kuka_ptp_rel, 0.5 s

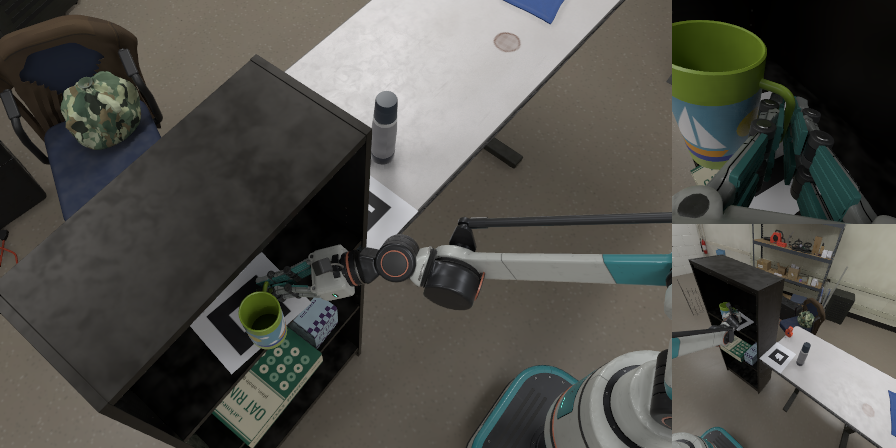R joints -19 22 126 47 33 127, 741 346 1096, 67 64 -37, 70 -72 1, 8. Torso joints 26. Camera 370 562 2138, 31 -34 -89, -77 -64 -2

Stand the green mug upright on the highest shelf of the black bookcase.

PTP_REL {A1 -7.49, A2 10.97, A3 -5.76, A4 -12.14, A5 -5.88, A6 13.96}
GRIP(0.4)
